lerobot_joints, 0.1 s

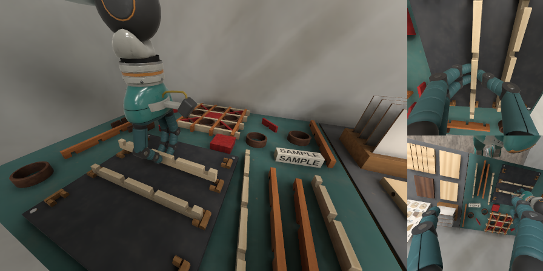R joints 121 66 -58 106 129 -113 -10, 319 -151 1261, 0 0 -100, 0 100 0, 126, tips 0 -75 146, 12 74 147, -12 74 147. L joints 103 54 -106 111 89 -60 61, 420 145 872, 5 1 -100, -96 27 -4, 3, tips 0 9 144, 12 -11 146, -12 -11 146. Torso joints 479. Base. Head 10 30. Camera 197 15 1059, 85 15 -50, 17 -99 0
{"right_j1.pos": 121.0, "right_j2.pos": 65.8, "right_j3.pos": -57.7, "right_j4.pos": 106.3, "right_j5.pos": 129.2, "right_j6.pos": -112.7, "right_j7.pos": -10.1, "right_grip.pos": 100, "right_thumb_x.pos": 0.0, "right_thumb_y.pos": -74.9, "right_thumb_z.pos": 145.6, "right_index_x.pos": 11.5, "right_index_y.pos": 73.6, "right_index_z.pos": 146.7, "right_middle_x.pos": -11.5, "right_middle_y.pos": 73.6, "right_middle_z.pos": 146.7, "left_j1.pos": 102.8, "left_j2.pos": 54.4, "left_j3.pos": -105.7, "left_j4.pos": 111.5, "left_j5.pos": 89.5, "left_j6.pos": -59.9, "left_j7.pos": 61.1, "left_grip.pos": 3, "left_thumb_x.pos": 0.0, "left_thumb_y.pos": 9.0, "left_thumb_z.pos": 144.3, "left_index_x.pos": 11.5, "left_index_y.pos": -11.3, "left_index_z.pos": 145.8, "left_middle_x.pos": -11.5, "left_middle_y.pos": -11.4, "left_middle_z.pos": 146.1, "t1.pos": 479.5, "forward.pos": 0.0, "left.pos": 0.0, "turn_left.pos": 0.0, "pan.pos": 9.8, "tilt.pos": 30.1}

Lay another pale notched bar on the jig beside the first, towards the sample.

{"right_j1.pos": 121.0, "right_j2.pos": 65.9, "right_j3.pos": -57.7, "right_j4.pos": 106.4, "right_j5.pos": 129.3, "right_j6.pos": -112.6, "right_j7.pos": -10.0, "right_grip.pos": 100, "right_thumb_x.pos": 0.0, "right_thumb_y.pos": -74.9, "right_thumb_z.pos": 145.6, "right_index_x.pos": 11.5, "right_index_y.pos": 73.6, "right_index_z.pos": 146.8, "right_middle_x.pos": -11.5, "right_middle_y.pos": 73.6, "right_middle_z.pos": 146.8, "left_j1.pos": 102.5, "left_j2.pos": 54.1, "left_j3.pos": -105.8, "left_j4.pos": 111.6, "left_j5.pos": 88.7, "left_j6.pos": -59.7, "left_j7.pos": 62.9, "left_grip.pos": 0, "left_thumb_x.pos": 0.0, "left_thumb_y.pos": -20.4, "left_thumb_z.pos": 124.6, "left_index_x.pos": 11.5, "left_index_y.pos": 13.5, "left_index_z.pos": 132.1, "left_middle_x.pos": -11.5, "left_middle_y.pos": 14.6, "left_middle_z.pos": 132.1, "t1.pos": 479.5, "forward.pos": 0.1, "left.pos": 0.2, "turn_left.pos": 0.0, "pan.pos": 9.8, "tilt.pos": 30.0}
